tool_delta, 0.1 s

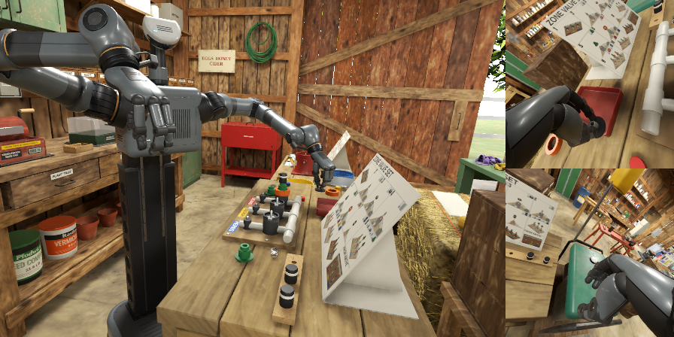R -179 95 516, 0 100 -1, 76 -1 -66, 39, tips 17 18 123, 26 75 124, 6 74 124, -13 40 67. L 291 345 1126, 0 100 1, -62 -1 79, 0, tips 16 -35 123, 24 -58 125, 6 -44 66, -13 -41 58. Base. Camera 431, 1 25 97, 100 -4 0

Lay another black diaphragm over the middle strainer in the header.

R500500500500500500501t500500500i500500500m500500500r500499499 L545496491500501517500t502491497i499510496m500500498r500499499 B500500500
